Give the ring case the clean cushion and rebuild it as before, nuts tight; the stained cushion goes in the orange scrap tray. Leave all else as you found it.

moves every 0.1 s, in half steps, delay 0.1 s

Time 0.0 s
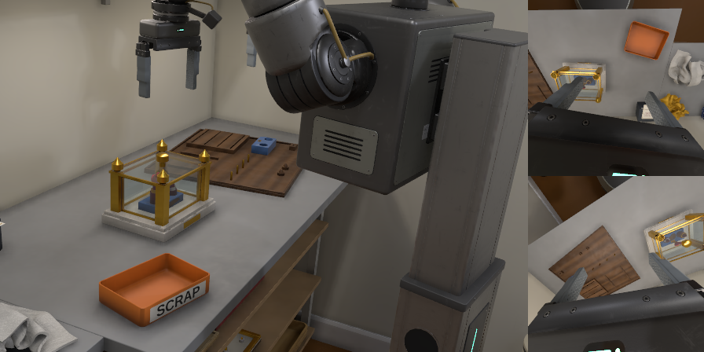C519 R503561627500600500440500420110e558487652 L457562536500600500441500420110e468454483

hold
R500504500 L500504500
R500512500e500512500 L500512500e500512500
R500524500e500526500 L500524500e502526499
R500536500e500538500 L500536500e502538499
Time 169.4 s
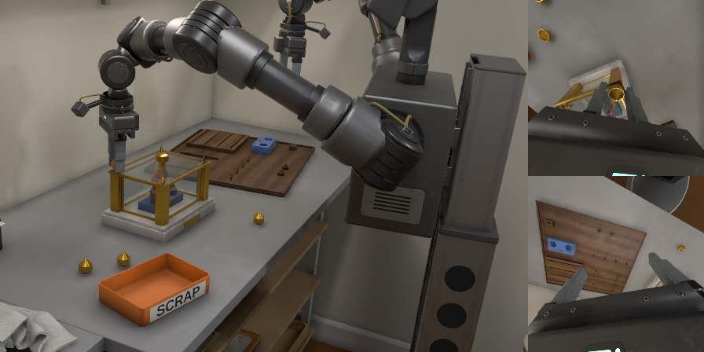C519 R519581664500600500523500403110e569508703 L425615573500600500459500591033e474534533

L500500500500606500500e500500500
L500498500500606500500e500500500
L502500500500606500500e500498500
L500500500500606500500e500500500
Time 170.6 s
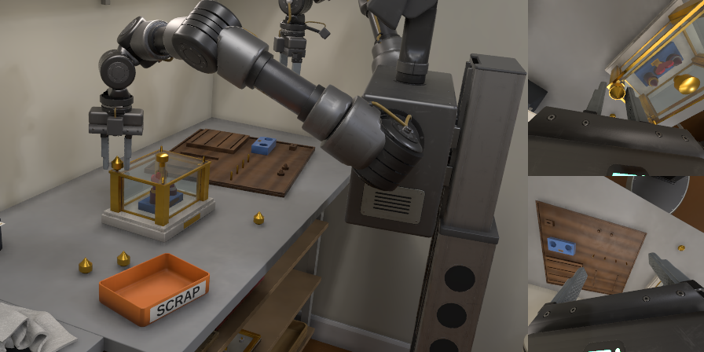C519 R519581664500600500523500403110e569508703 L425615573500600500599500514033e475534533

L500500500500480500500
L500500500500448500500
L500500500500414500500
L498500498500398502492
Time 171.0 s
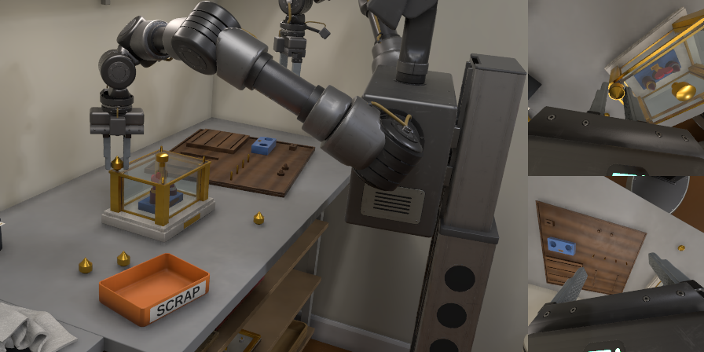C519 R519581664500600500523500403110e569508703 L425615573500600500592500540025e473536533

L498500498500394502500e495506495
L498500498500392500500e502498500
L496500499500394500500e502498500
L496500499500394502500e500498500
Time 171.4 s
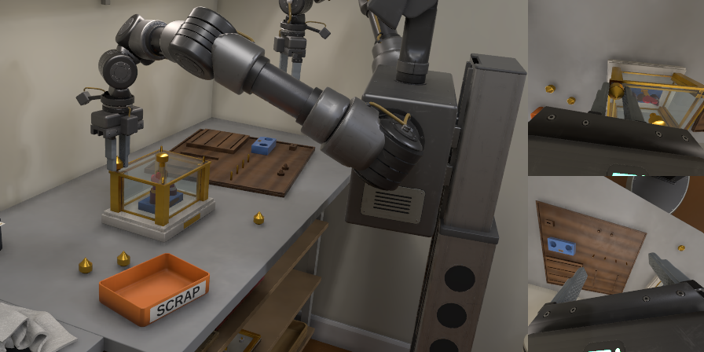C519 R519581664500600500523500403110e569508703 L426615573500600500545500589025e473537532

L496500499500394502500e500500498
L496500497500394500500e500502498
L496500497500394500500e502498500
L496500497500392502500e502498498
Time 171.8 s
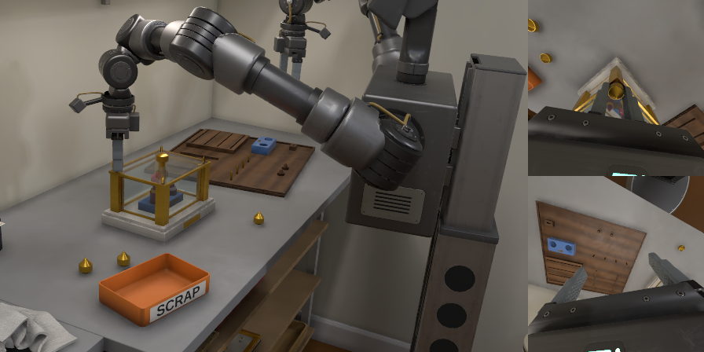C519 R519581664500600500523500403110e569508703 L426615573500600500469500595025e473537533

L496500497500394502500e500500498
L498500496500394500500e498502500
L498500496500394500500e500498498
L497500494500392502500e499498496
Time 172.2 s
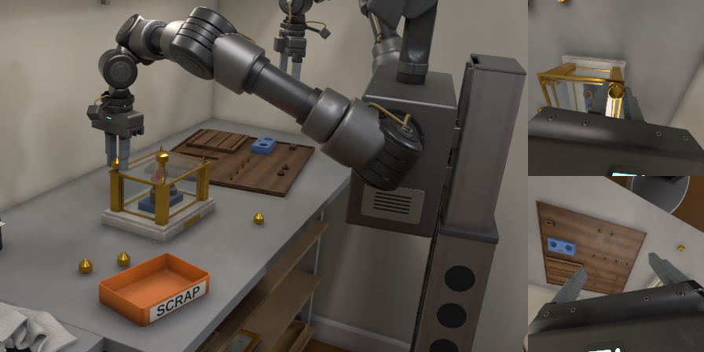C519 R519581664500600500523500403110e570508703 L425615574500600500411500546025e473537533

L498500496500394500500e501500496
L499500496500394500500e500500500
L499500496500394500500e500498500
L499500496500394500500e500498500
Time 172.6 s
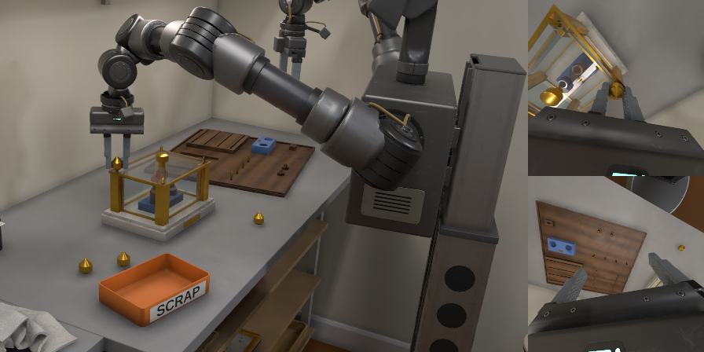C519 R519581664500600500523500403110e570508703 L425615573500600500405500468025e473537532

L499500496500396500500e500500500
L499500496500394500500e500500498
L499500496500400500500
L499496496500438500500
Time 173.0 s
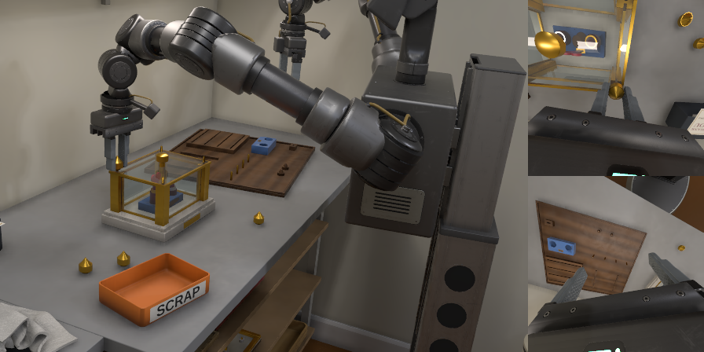C519 R519581664500600500523500403110e569508703 L425615573500600500455500411025e473537532

L502494498
hold
hold
L500498498
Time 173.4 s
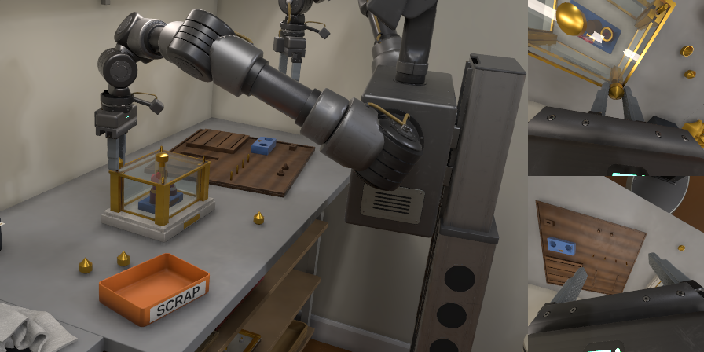C519 R519581664500600500523500403110e569508703 L425615573500600500481500402025e472538532

hold
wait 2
L502478498e509482507
L501460496500502500500e517466510
L500456486500520500500e519462504
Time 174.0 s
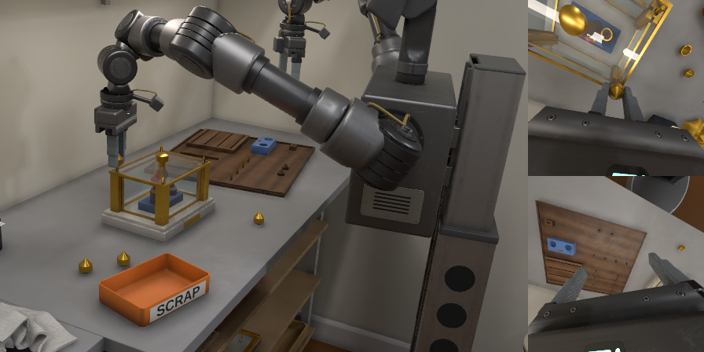C519 R519581664500600500523500403110e569508703 L425610573500600500480500402025e474535533

L499468478500542500500
L498482472500552500500
L496494466500558500500
L497498464500566500500
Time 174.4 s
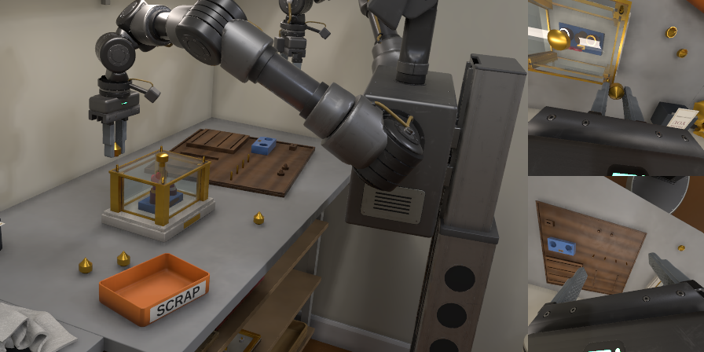C519 R519581664500600500523500403110e569508703 L425606567500600500447500416025e477529529

L499500462498572500500
L499502458498580500500e499494464
L496508454500586500500e495502458
L496522452500586500500e489510457
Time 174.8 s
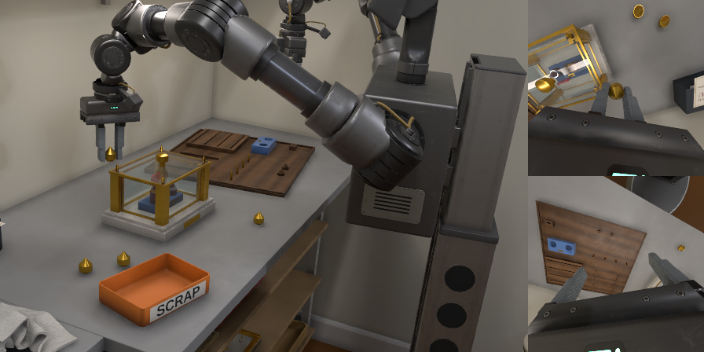C519 R519581664500600499523500403110e570508703 L424607558500600500408500460025e476527521

L496532454498584500500e486520455
L496540456500584500500e486522455
L497544458500582500500e489524457
L498548456500582500500e486530455
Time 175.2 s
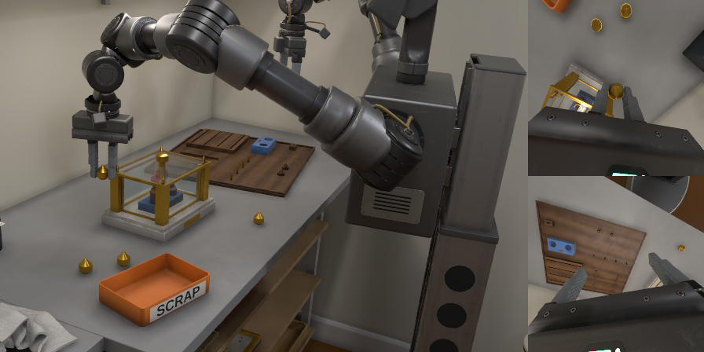C519 R519581664500600500523500403110e569508703 L423614549500600500401500514025e474530514

L496548456500582500500e487532457
L497550458500582500500e489530461
L497554458498578502500e489534461
L497566464498568502500e485548462
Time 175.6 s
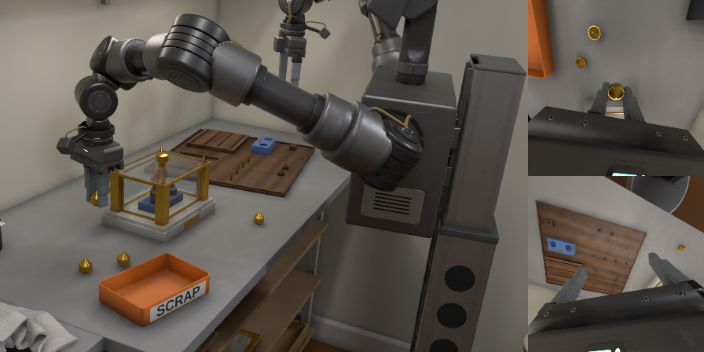C519 R519581664500600500523500403110e570508703 L422625540500600500427500568025e471537505

L498578468500560500500e482558468
L497580476500544500500e483560476
L498572484500530500500e486554484
L499556492500518500500
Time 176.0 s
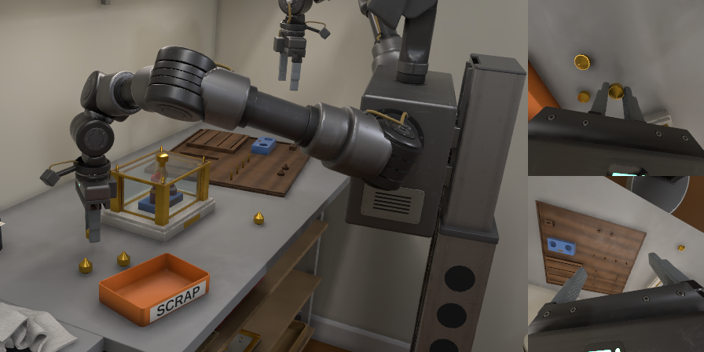C519 R519581664500600500523500403110e569508703 L422643533500600500461500592025e467551497

L500538498500510500500
L502518498
hold
L500500500
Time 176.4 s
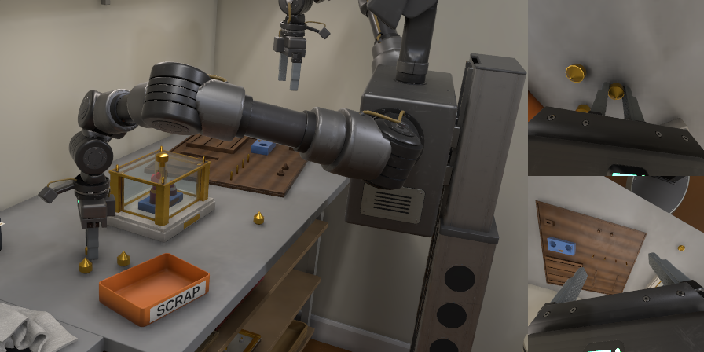C519 R519581664500600500523500403110e569508703 L422648533500600500465500594025e466555497

hold
L500500500500500500525
hold
L500496500
L500474500
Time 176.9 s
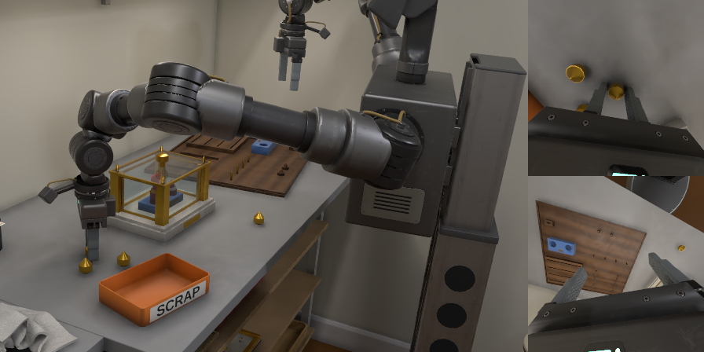C519 R519581664500600500523500403110e569508703 L422648533500600500465500594047e466555497

L500450502
L505428509500498500500
L510414519500494500500
L516404530500486500500
